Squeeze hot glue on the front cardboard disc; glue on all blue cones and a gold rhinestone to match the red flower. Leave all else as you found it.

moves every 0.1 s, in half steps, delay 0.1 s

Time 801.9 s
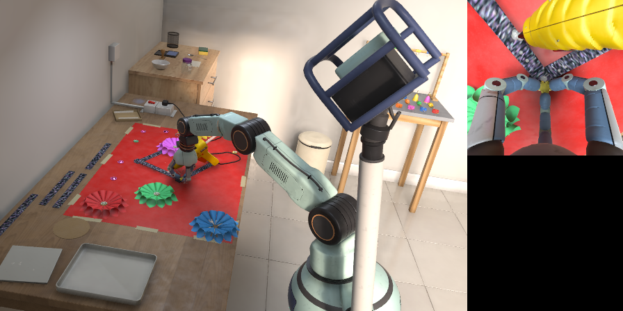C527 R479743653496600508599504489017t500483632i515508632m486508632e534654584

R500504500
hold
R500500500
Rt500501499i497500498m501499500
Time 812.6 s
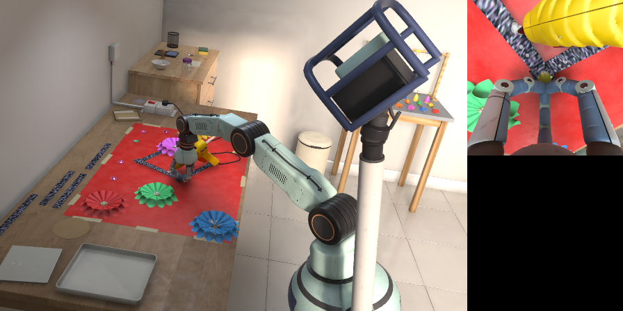C527 R480742652499600504600501491000t500492633i506504633m494503633e534657585

R495496513t500485501i514507499m486508499
R496498511502500501500t500485501i514508501m486509500
R497500507
Rt500497500
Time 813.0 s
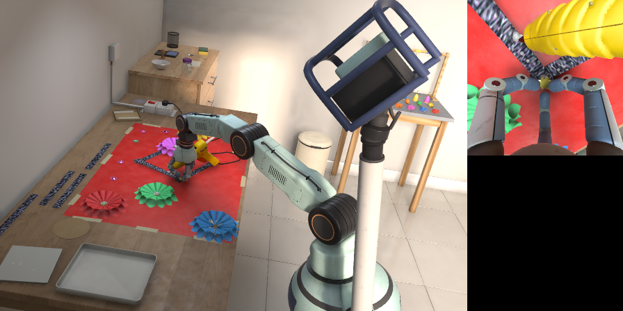C527 R479741654499600505599502489025t500478633i517510632m483510632e534660586

hold
hold
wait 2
R500504500
R500508500499500502500
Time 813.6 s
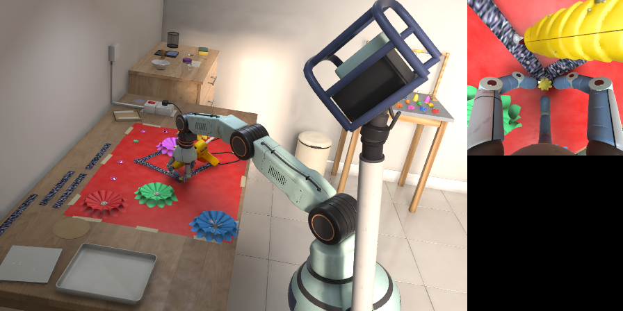C527 R479741654499600505599502489031t500477633i520511633m479512632e534660586

R500510500
R500510500
R500508500
R500506500
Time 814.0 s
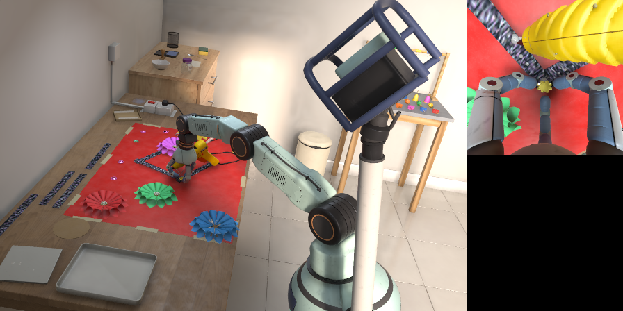C527 R479743654498600505599503489031t500477633i520511633m479512632e534661586

hold
R500502500
hold
hold
hold
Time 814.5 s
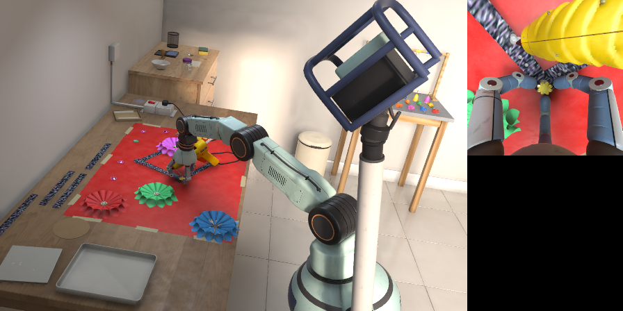C527 R479744654498600505599503489031t500477633i520511633m479512632e534661586

Rt500506500i495498500m504498500
R501502498
Ri495497500m504498500
Rt500504500i498499500m499500500
Rt500503500i500500499m499500500
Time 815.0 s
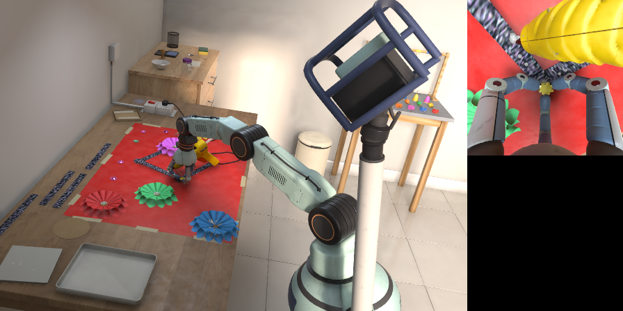C527 R479744654498600505599503489023t500483633i517510634m482510633e534661586

Rt500503500
Rt500504500i500500499
Rt500504500
Rt500504500
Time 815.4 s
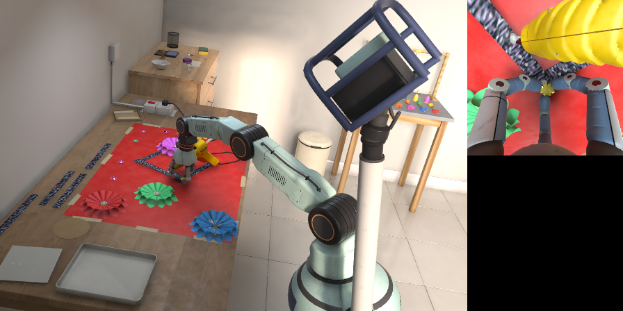C527 R479744654498600505599503489021t500487633i518510633m481511633e534661586

Rt500499499i497498498m503498498
Rt500499499m504498498
R500500500t500500499i496498498m506497498
R500498500503498499500m504498498
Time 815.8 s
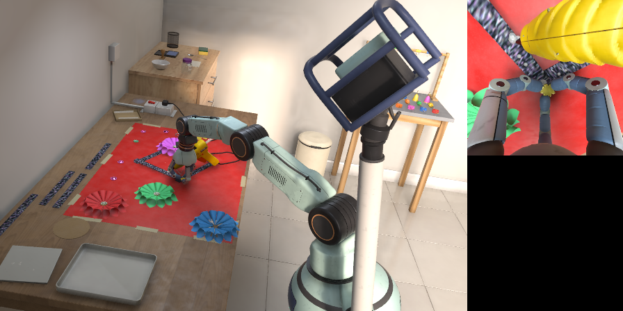C527 R479744654498600504599503489019t500487632i516509632m482510632e534661586

R500496500m503498499
R499494502500500500500
R499494502i498499500
R500494500
